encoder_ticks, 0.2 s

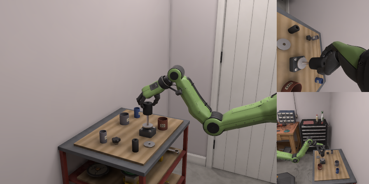R joints 59 4 87 -98 -45, 695 -227 179, 28 -47 -83, 86 51 0, 41, tips 15 18 124, 23 74 125, 6 76 126, -11 43 56. Torso joints 555. Base. Camera 362 970 647, 29 -91 -31, -95 -30 -1
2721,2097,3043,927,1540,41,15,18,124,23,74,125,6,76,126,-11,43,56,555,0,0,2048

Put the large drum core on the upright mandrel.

2687,2097,3052,952,1542,27,16,33,122,23,67,124,6,68,124,-11,43,56,555,0,0,2048
